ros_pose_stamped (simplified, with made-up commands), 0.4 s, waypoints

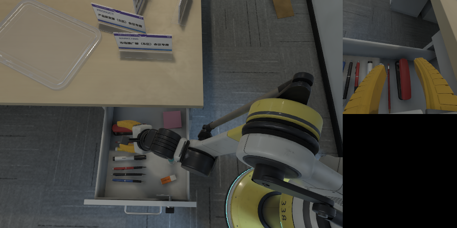R 688 -263 151, 64 -29 -71, 10 -89 45, 62. Camera 495 -29 1028, 2 -34 -94, -100 -2 -1
pose: {position: {x: 0.6885, y: -0.2633, z: 0.1508}, orientation: {x: 0.917, y: 0.123, z: 0.322, w: 0.200}}
gripper: {position: 0.0622}

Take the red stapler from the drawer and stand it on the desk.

pose: {position: {x: 0.7075, y: -0.3191, z: 0.0446}, orientation: {x: 0.920, y: 0.106, z: 0.325, w: 0.192}}
gripper: {position: 0.0619}
